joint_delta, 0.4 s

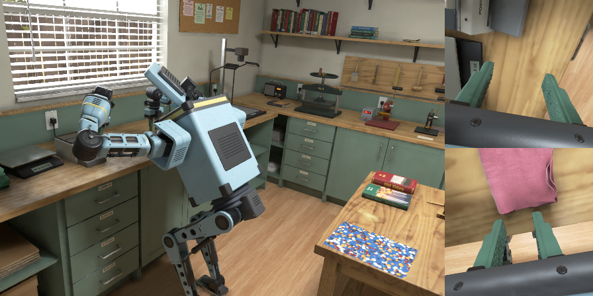R joints 136 25 -81 105 -77 100 -98, 464 -73 134, 0 0 -100, 0 -100 0, 34. L joints 144 76 -74 126 98 -102 -40, 435 354 207, 37 0 -93, -93 1 -37, 61. Torso joints 282. Base. Camera -915 1332 735, 51 -79 -34, -83 -56 7

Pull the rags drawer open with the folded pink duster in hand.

R501490502494504500506500 B500500500
